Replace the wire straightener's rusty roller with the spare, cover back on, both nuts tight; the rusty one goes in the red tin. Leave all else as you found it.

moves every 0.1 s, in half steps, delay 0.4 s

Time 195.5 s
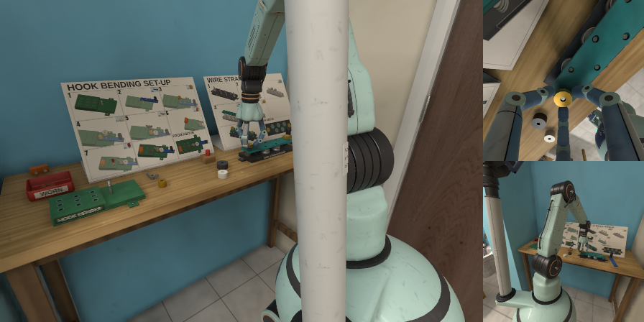C524 R506581462500600500583500444035t500474647i522513646m478512646e525466395

R500500500500386497500
R500500500500384497500
R500500500500384497500
R500500500500382500500
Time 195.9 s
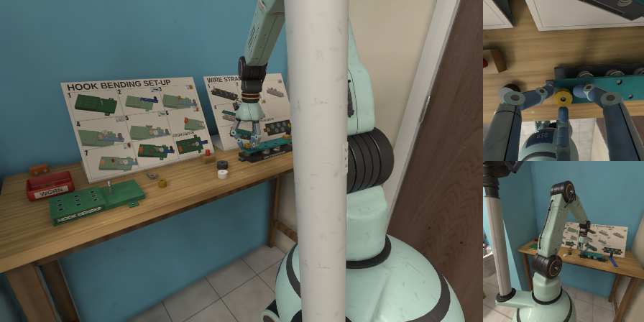C524 R506581462500600500598500518036t500474647i523513646m477513646e525466395

R500500500500384500500
R500500500500386497500
R500500500500384497500
R500500500500384497500
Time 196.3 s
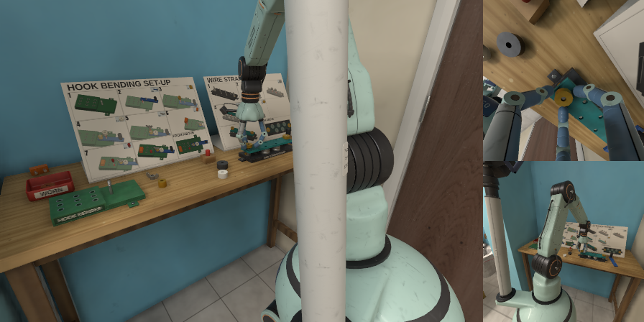C524 R506581462500600500550500587036t500474647i523513646m477513646e525466395

R500500500500384497500
R500500500500384497500
R500500500498384499500
R500500500498386499500
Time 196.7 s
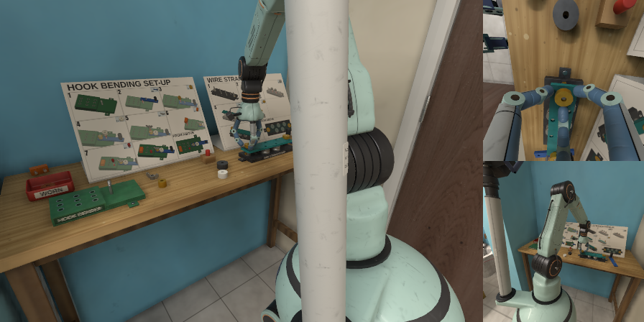C524 R506581462500600500455500589036t500474647i523513646m477513646e525466395

R500500500501386498500
R500500500501384498500
R500500500500386497500
R500500500500384497500
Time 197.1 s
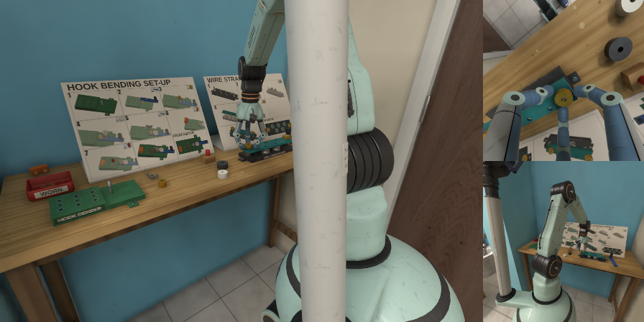C524 R506581462500600499403500523036t500474647i523513646m477513646e525466395

R500500500500386497500
R500500500501384498500
R500500500500386500500
R500500500498410499500
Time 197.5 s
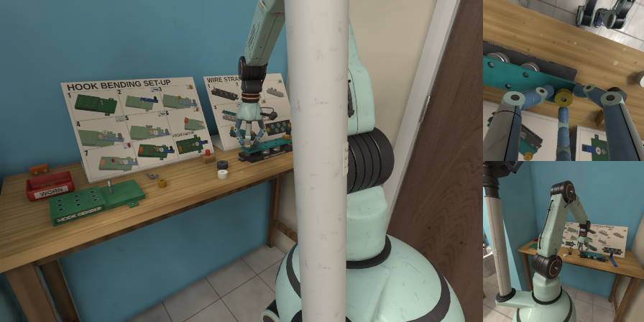C524 R506581462500600500420500440036t500474647i523513646m477513646e525466395

R500500500501456498500
hold
R500500500500500500500
R500500500
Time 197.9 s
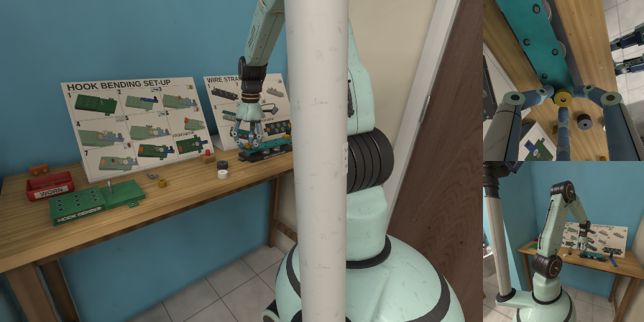C524 R506581462500600500492500400036t500474647i523513646m477513646e525466395

hold
Rt500505500i497498500m504498500
R500500500500502500500
Rt500505500i497498500m504498500
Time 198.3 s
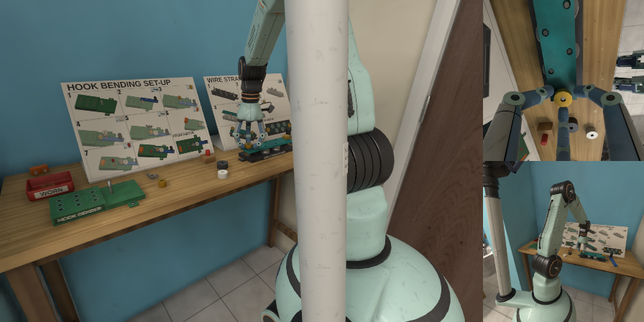C524 R506581462500600500504500400036t500474647i523513646m477513646e525466395

R500500500500504500500t500505500i497498500m504498500
R500500500500506500500t500501500i497498501m500501500
R500500500500510500500i497498501
R500502500500536500500i496498500
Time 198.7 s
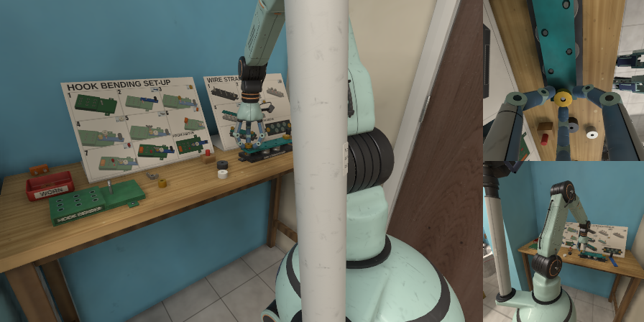C524 R506581462500600500503500400030t500478647i521512646m480511646e525466395

R500502500499580502500t500505498i496498498m505496498
R500500500500608503500t500512495i488494493m513492494
R500500500500616503500t500517492i481491489m519488490
R498500499500618503500t500517492i480491488m519488489
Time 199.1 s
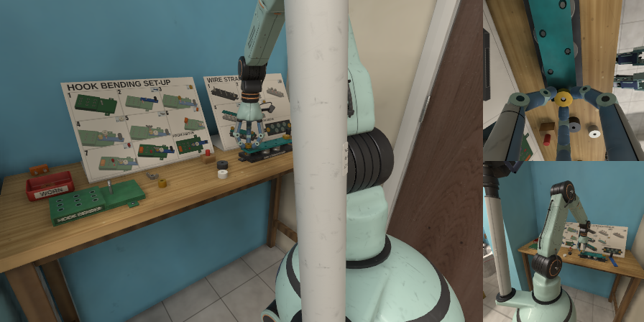C524 R506581462500600500498500400027t500479647i518510647m480512647e525466395

R498498499499620502500
R498498499499620502500i480492489m518487489
R499498502500620503500i480493489
R499498502500620503500
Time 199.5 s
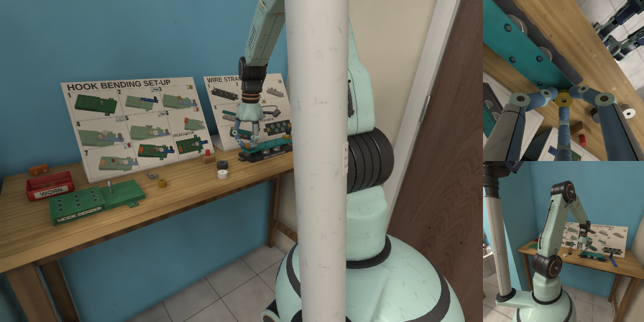C524 R506581462500600500433500426023t500481646i517508646m483511646e525466395

R499498502499618502500
R499498502499618502500
R499498502502618501500
R500498503502618501500
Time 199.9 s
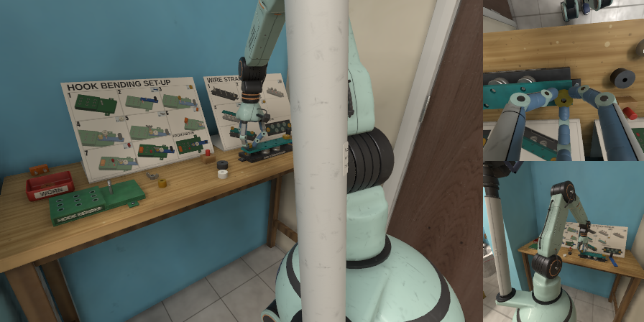C524 R506581462500600500402500517022t500482646i517508646m483511646e525466395

R500498503500618503500t500515493i479494489m518486489
R502498501500616503500
R502498501500618503500
R502498501502618501500
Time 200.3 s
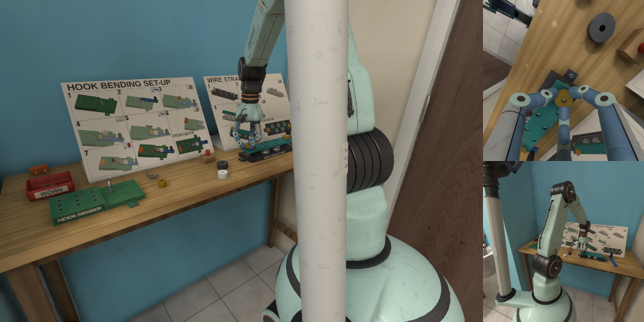C524 R506581461500600500452500588022t500482646i517508646m483511646e525466395

R504498501502616501500
R504498501500618503500
R503498500500618503500
R503498500502618501500
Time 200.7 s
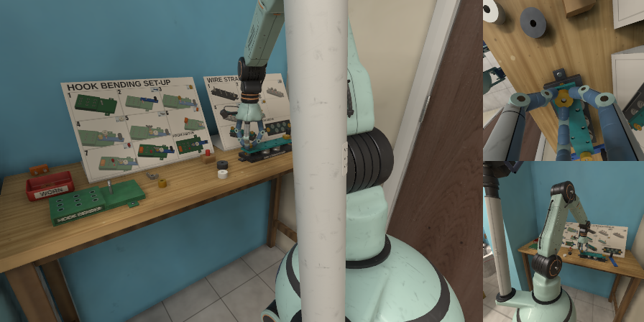C524 R506581462500600500538500592022t500482646i517508646m483511646e525466395

R504498498502618501500
R504498498500618503500
R503498497499618502500
R503498497499618502500
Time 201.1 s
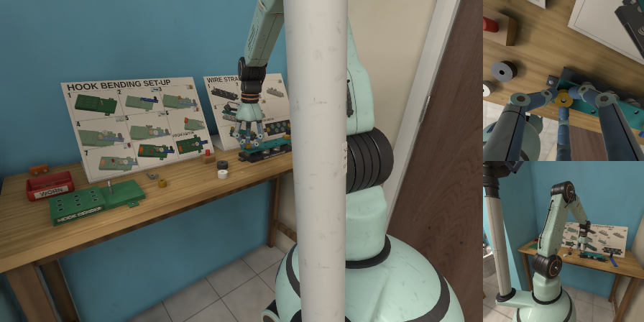C524 R506581462500600500596500528022t500482646i517508646m483511646e525466395

R501498498500618500500i479495489
R500498497500592500500
R500498497500544500500
hold
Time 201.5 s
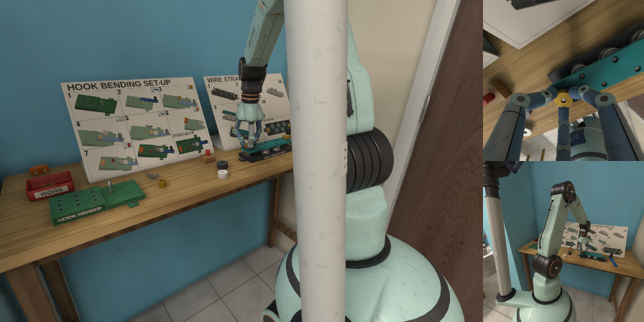C524 R506581462500600500588500453022t500481646i517508646m483510646e525466395

hold
R500498497500498500500t500512495i484495492m515490492
R500498497500494500500t500504499i494498498m505496498
R500498497500478500500t500499500i501501500m499500500
